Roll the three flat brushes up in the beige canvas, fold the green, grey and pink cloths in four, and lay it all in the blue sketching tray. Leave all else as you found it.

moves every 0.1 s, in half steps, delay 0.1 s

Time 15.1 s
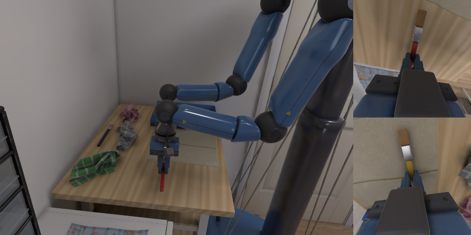C527 R498642477500600501400500510012e574578502 L498634414499600500600501498012e577580406

R502508501 L506502509500512500500
R502506499 L504500507500508500500
R502506499 L503500503500504500500
R500502500 L502500501500502500500
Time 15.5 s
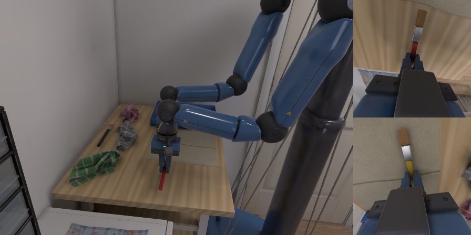C527 R499644477500600501400500510012e574578502 L499635416499600500599501490012e578580406

hold
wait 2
R500500500500500500514
hold
hold
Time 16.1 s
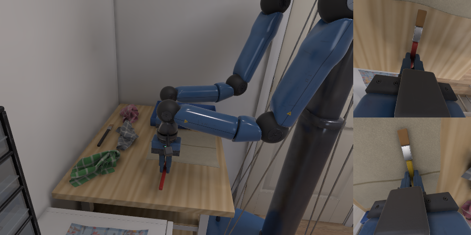C527 R499644477500600501400500510013e574578502 L499635416499600500599500489012e579580406

hold
hold
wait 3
R500488500 L501500502
R500476500 L501500504
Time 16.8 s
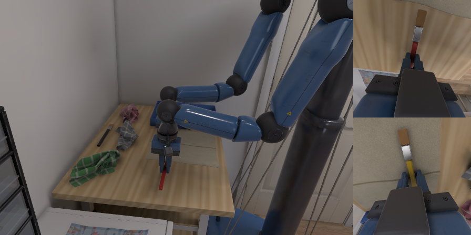C527 R499644477500600501400500510026e574578502 L499635416499600500599500489012e579580406

R498470501 L502500506
R496466501 L502498508
R493468506 L503498510
R490470511 L502500514
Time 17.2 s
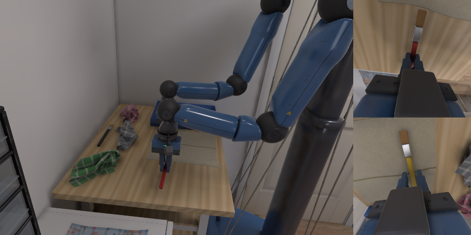C527 R498637477499600501400499510026e574578502 L499635418499600500599501489012e579580406

R485472521 L501500518
R478472528501500502500 L502500522
R474472534499500504500 L503500526
R469472539 L502500532
